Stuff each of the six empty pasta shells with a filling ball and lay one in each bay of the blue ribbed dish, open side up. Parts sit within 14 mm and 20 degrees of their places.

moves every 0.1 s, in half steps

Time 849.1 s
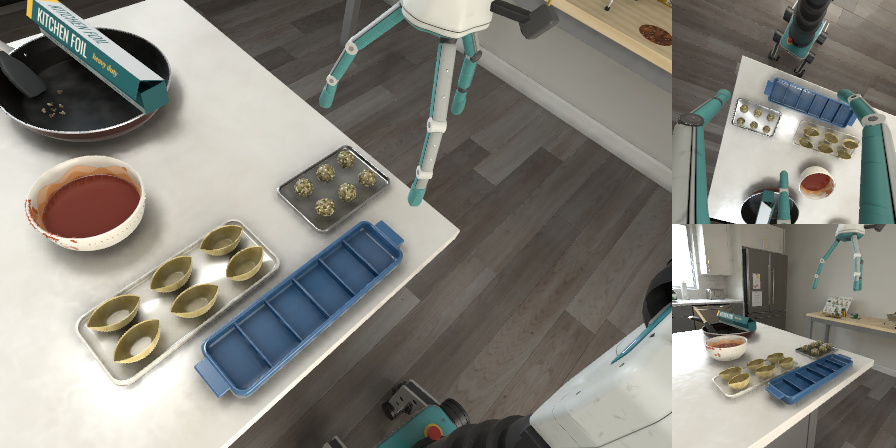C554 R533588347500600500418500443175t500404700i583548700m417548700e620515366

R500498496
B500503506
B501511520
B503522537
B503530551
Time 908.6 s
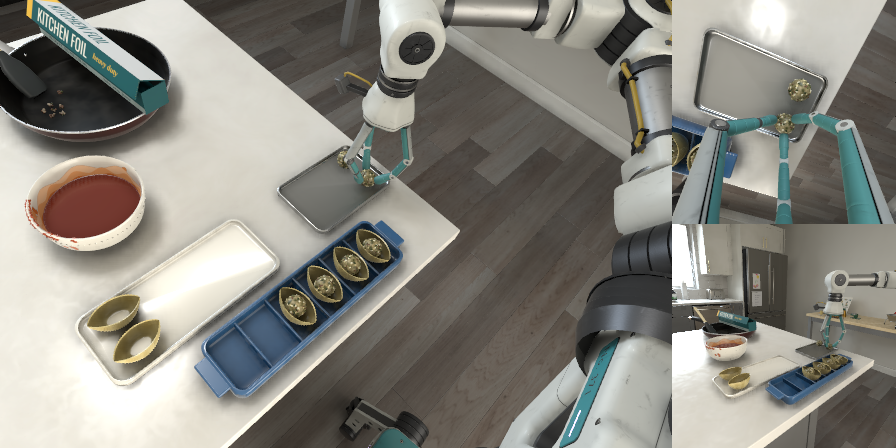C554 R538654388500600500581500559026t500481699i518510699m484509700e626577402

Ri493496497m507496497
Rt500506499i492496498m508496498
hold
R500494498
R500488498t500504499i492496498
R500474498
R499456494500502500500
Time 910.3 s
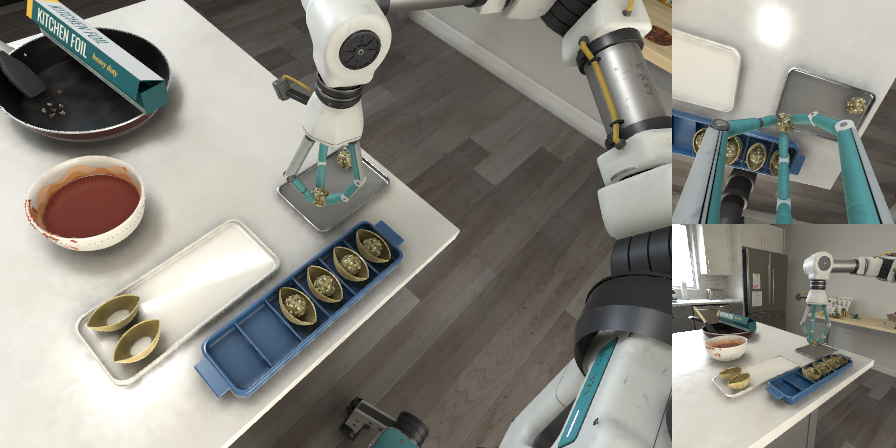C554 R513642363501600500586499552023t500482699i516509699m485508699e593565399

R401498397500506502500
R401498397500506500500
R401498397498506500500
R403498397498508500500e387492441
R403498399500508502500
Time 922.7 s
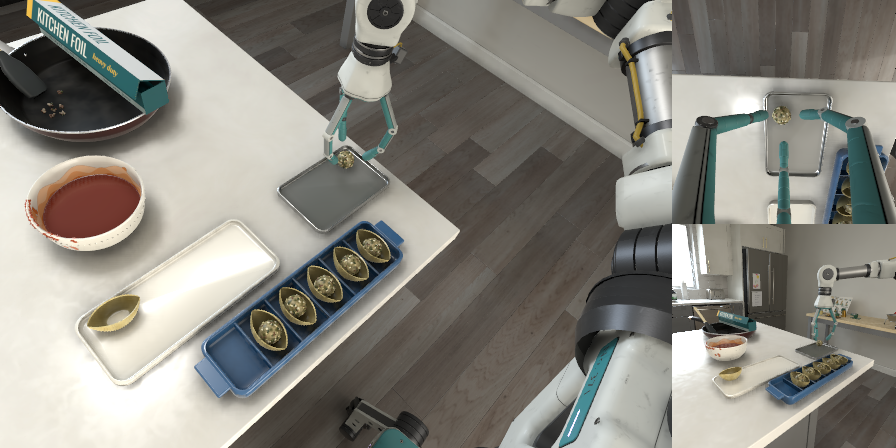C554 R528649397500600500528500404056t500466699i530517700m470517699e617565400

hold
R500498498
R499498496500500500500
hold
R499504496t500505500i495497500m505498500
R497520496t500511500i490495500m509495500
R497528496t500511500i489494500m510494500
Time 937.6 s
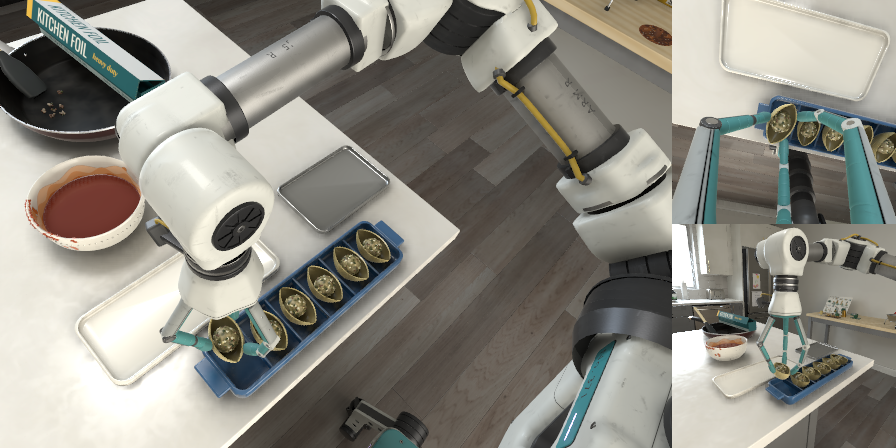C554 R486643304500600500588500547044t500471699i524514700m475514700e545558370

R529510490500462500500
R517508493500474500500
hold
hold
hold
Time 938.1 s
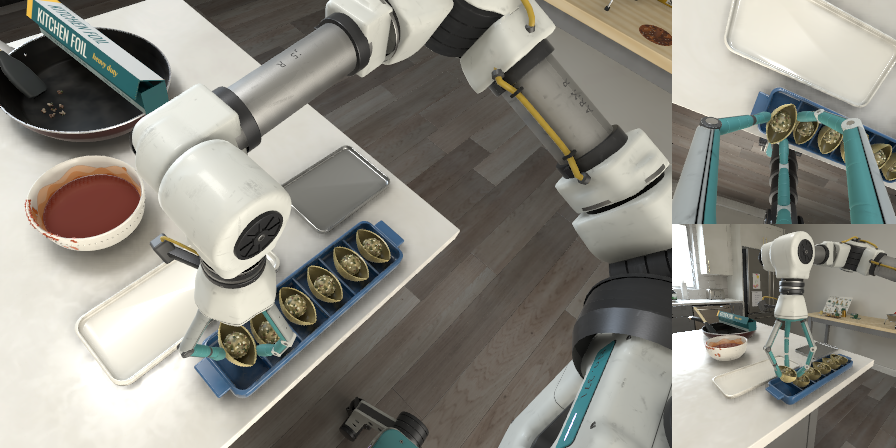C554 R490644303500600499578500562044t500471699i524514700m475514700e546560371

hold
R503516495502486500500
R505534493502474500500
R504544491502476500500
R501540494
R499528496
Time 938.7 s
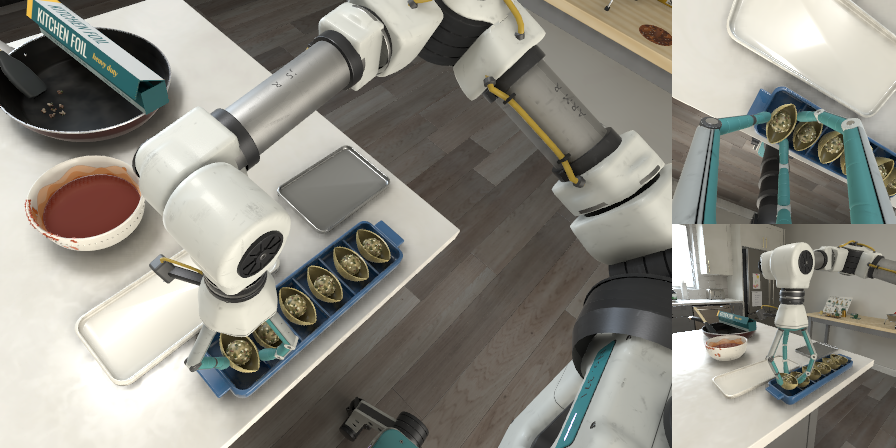C554 R490650302500600500571499571044t500471699i524514700m475514700e544563371

R499518496
R502510498
hold
hold
hold
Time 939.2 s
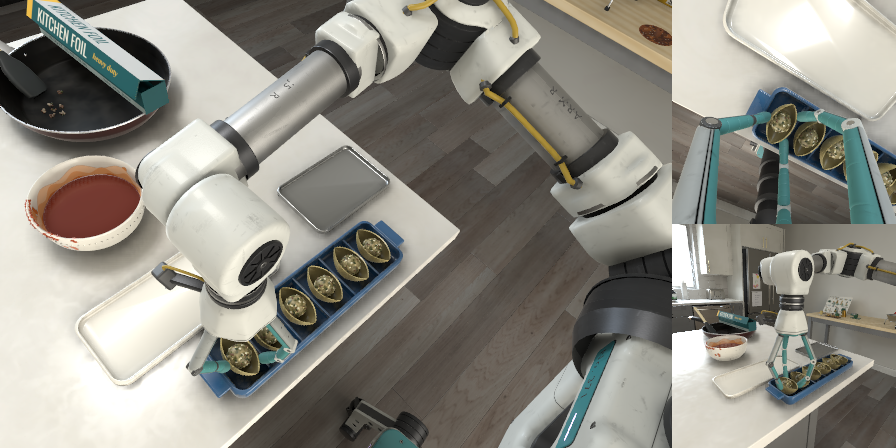C554 R491653302500600500570500571044t500471699i524514700m475514700e543565371

hold
Rt500503500i497497499m503497499
Rt500501500i500500501m500500501
Rt500499500i501501500m499501500
R499496496t500499500i501501500m499501500
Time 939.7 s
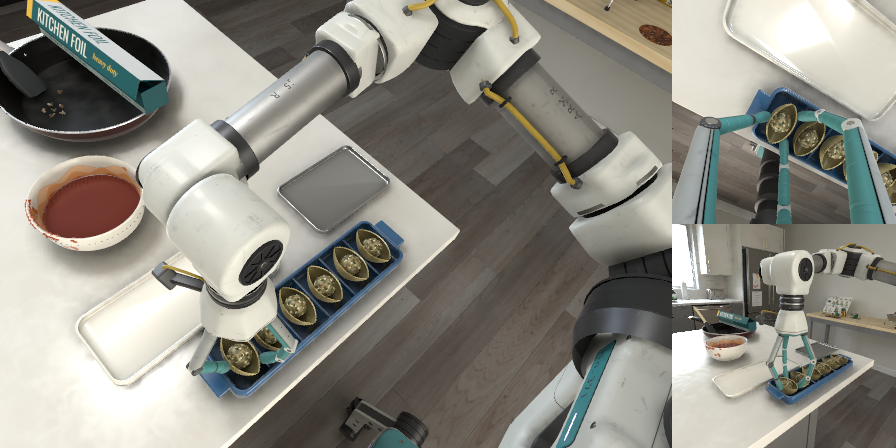C554 R491653302500600500570500571047t500470700i526515700m474515700e543565371

R499490496t500498499i502501499m498501499
R499480496t500497500i503501500m497501500
R502464498i503502500m497502500
R502446498m498501500
R502424498e518460499
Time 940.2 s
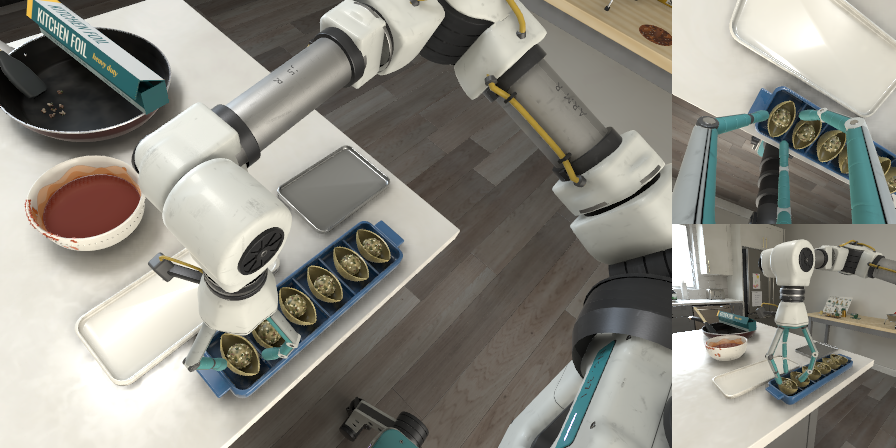C554 R491647302500600500570500571054t500467700i529517700m471517700e544563371

R499408496i501500500
R499406496t500499500
R501414496
R502434498
R502452498
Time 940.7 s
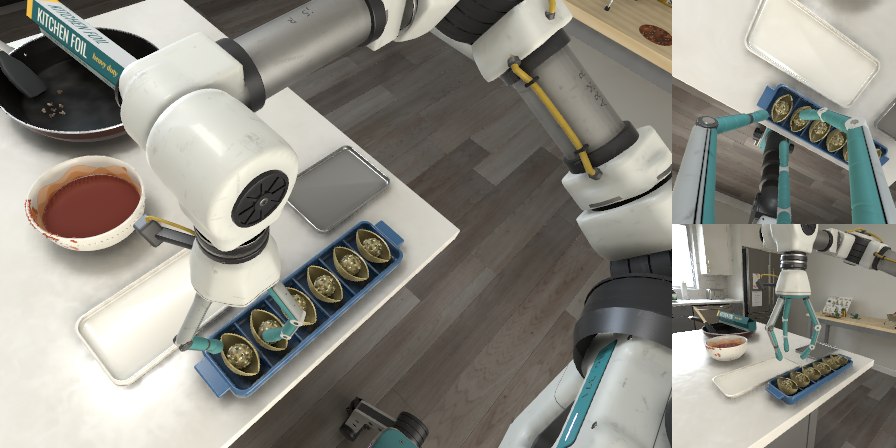C554 R491630302500600500570500571055t500466699i529517700m471517700e547554370

hold
R499486496
hold
hold
hold
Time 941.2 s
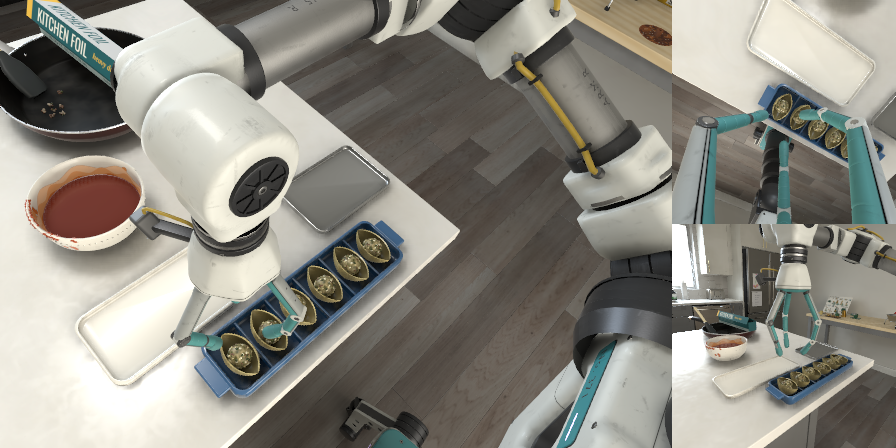C554 R490628302500600500570500571055t500466699i529517700m471517700e548553369

hold
hold
hold
R499500496
hold
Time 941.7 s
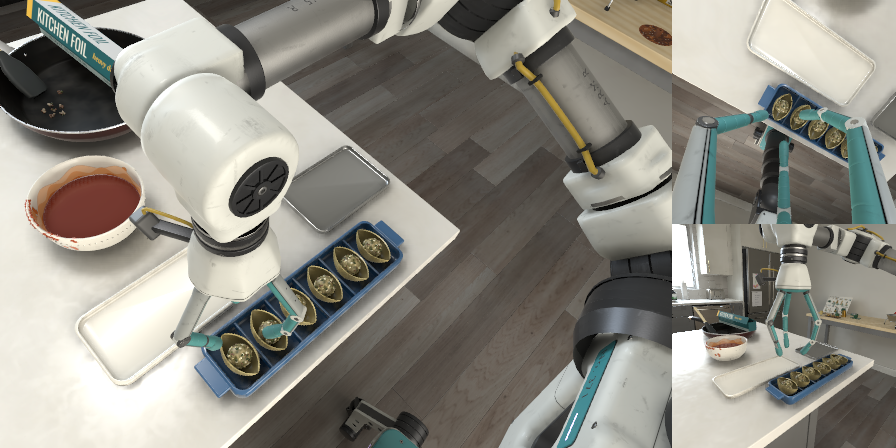C554 R490628302500600500570500571055t500466699i529517700m471517700e548553369

hold
hold
hold
hold
hold
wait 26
done
